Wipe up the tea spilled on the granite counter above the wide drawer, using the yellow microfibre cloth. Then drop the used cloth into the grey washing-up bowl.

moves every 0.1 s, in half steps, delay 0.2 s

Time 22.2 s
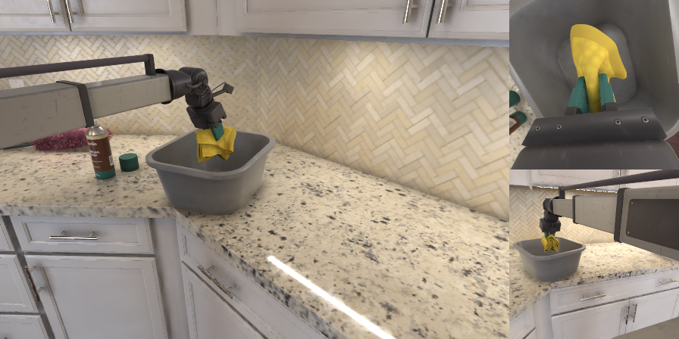C525 R470584484524590535583500444019e444540446

R500554500e500546500
R500546500e497546496
R498530499e496532495
hold
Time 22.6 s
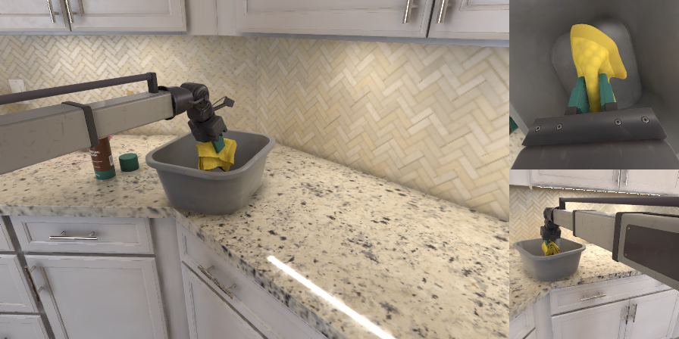C525 R470594485524590536583500444019e444550446

hold
hold
hold
hold
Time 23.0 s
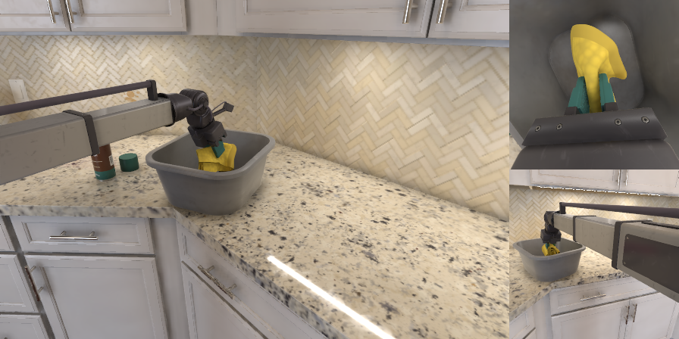C525 R469595484524590537583500444019e444551446

hold
hold
R500500500500500500540
R500500500500500500540
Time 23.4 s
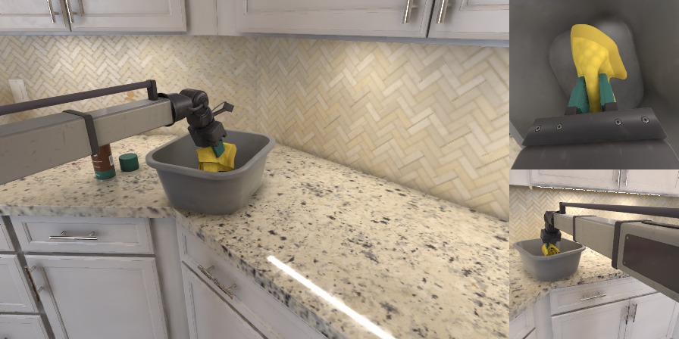C525 R469595484524590536583500444019e444551446

R500500500500500500540
R500500500500498500540
R500500500500498500540
R500500500500498500540
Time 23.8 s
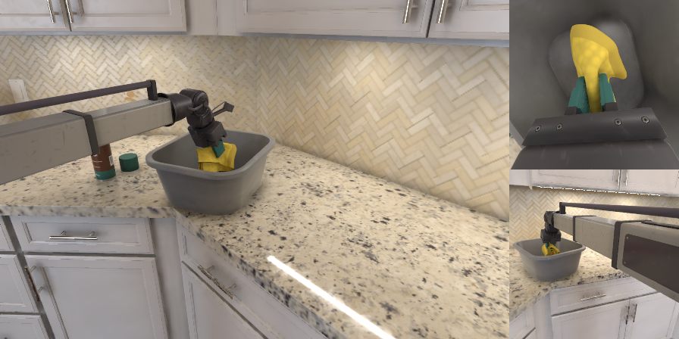C525 R469595484525590536583500444031e443551446

R500500500500500500540
R500500500500500500540
R500500500500500500536
hold
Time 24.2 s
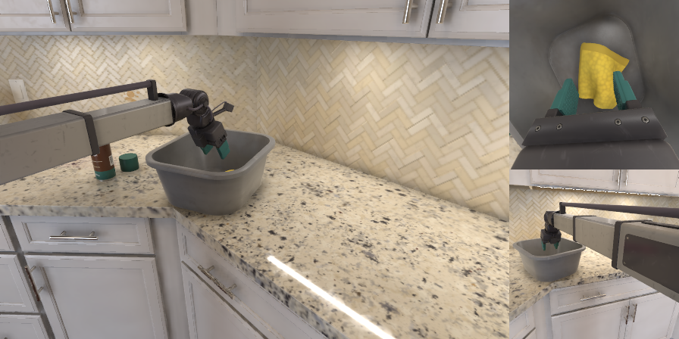C525 R469595484524590536583500444067e444551446

hold
hold
hold
hold
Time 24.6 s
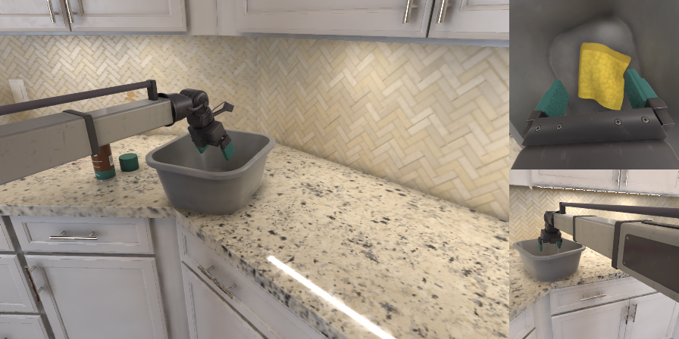C525 R469595484524590536583500444094e444551446

hold
hold
R500498500
R500486500e500486500
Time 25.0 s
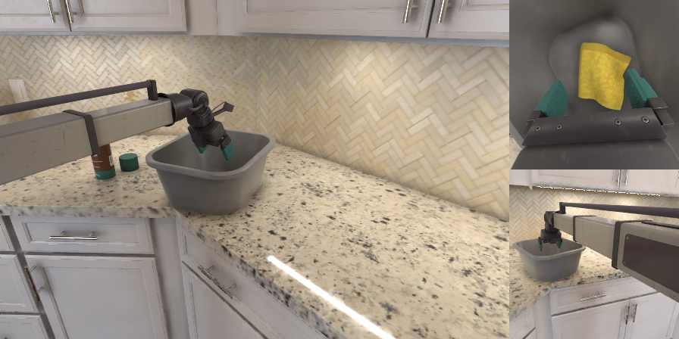C525 R469595484524590536583500444094e444551446

R500470500e500470500
R500452500e499458497
R500442500e497454496
R500440500e497452496
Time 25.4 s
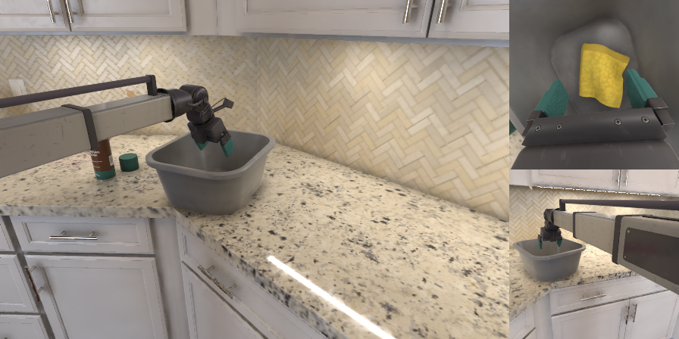C525 R469590484525590537583500444094e444546446

R500442500e499452497
R500450500e502454501
R500464500e504462505
hold
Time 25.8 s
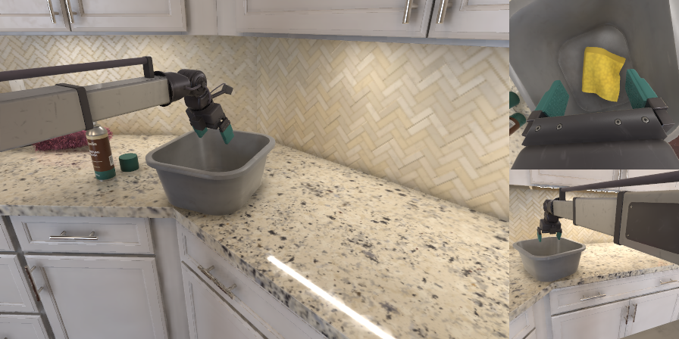C525 R469581484525589537583500444094e443539445

hold
hold
R495502493
R488500480
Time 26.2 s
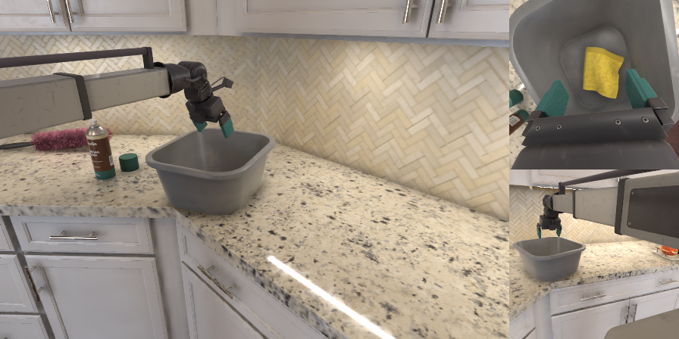C525 R469577484524590536583500444094e444534446

R475500462
R462502444497500501500
R450502424
R443502411496500503500
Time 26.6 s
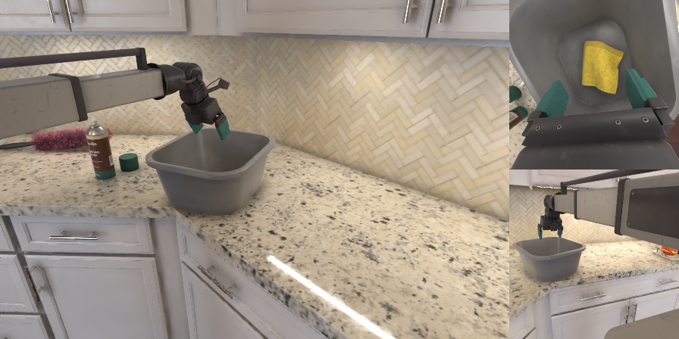C525 R465578477524590536583500444094e439534439

R438502404
R436504403496500503500
R435504405496500503500
R437504405496500503500
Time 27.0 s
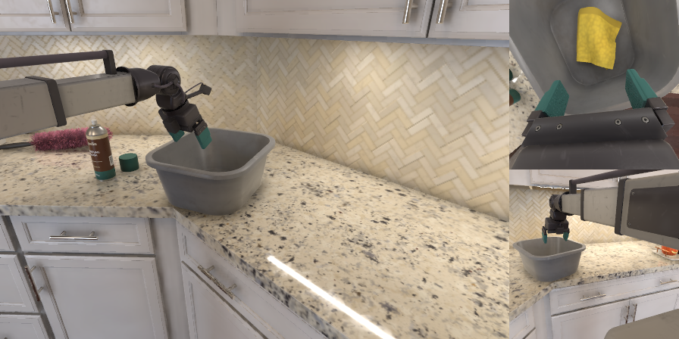C525 R452578459523591534583500444094e427534421

R438504404496500503500
R439502406
R445502416496500503500
R455502431
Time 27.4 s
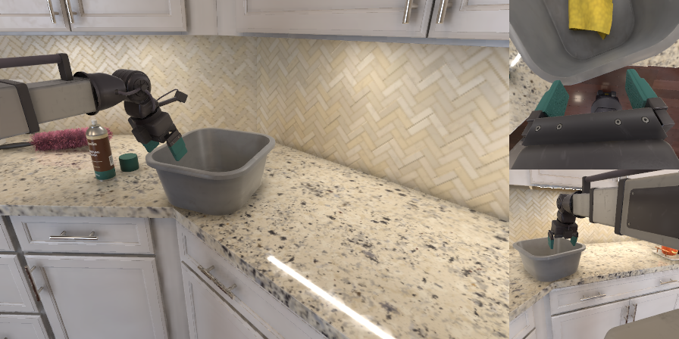C525 R441578442522592533583500444094e418534407

R469502452
R481502472
R490502488
R497502496
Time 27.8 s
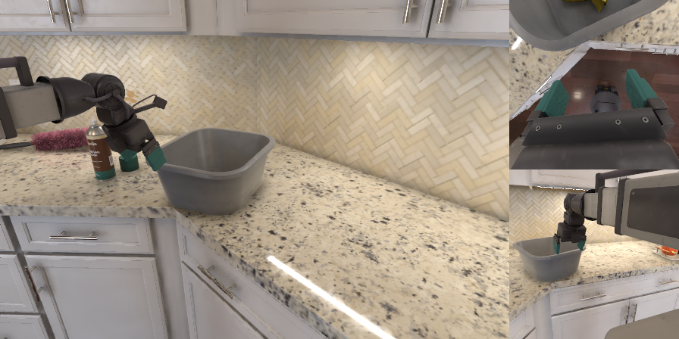C525 R432579428521592532583500444094e408534392

hold
hold
hold
hold
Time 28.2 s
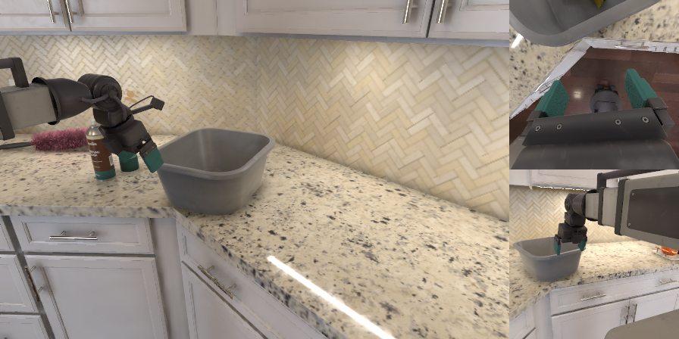C525 R432579428521593531583500444094e408534392

hold
hold
hold
hold
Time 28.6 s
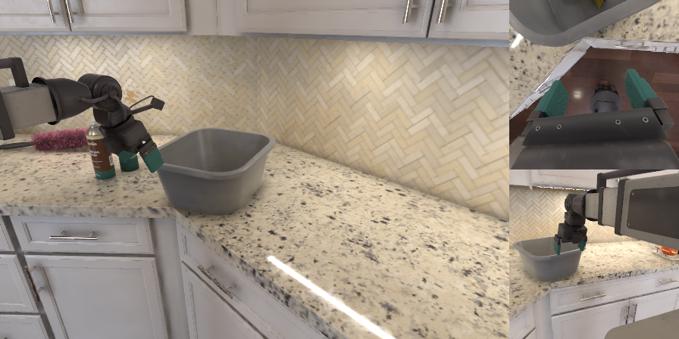C525 R432579428521593531583500444094e408534392

hold
hold
hold
hold
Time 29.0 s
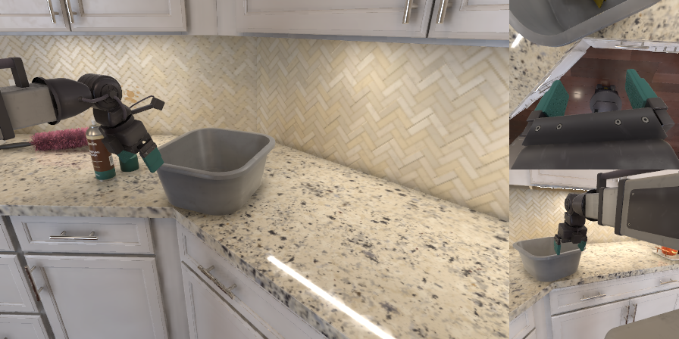C525 R432579428521593531583500444094e408534392

hold
hold
hold
hold
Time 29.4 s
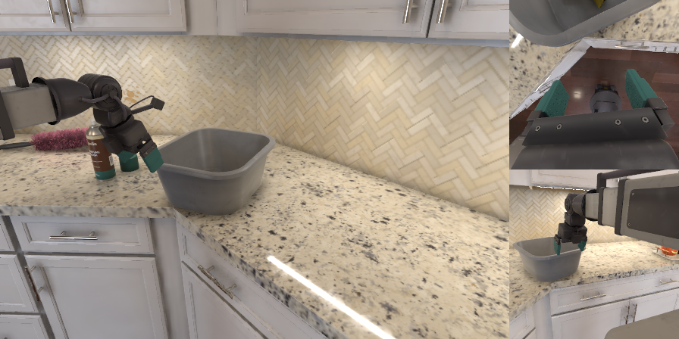C525 R432579428521593531583500444094e408534392

done
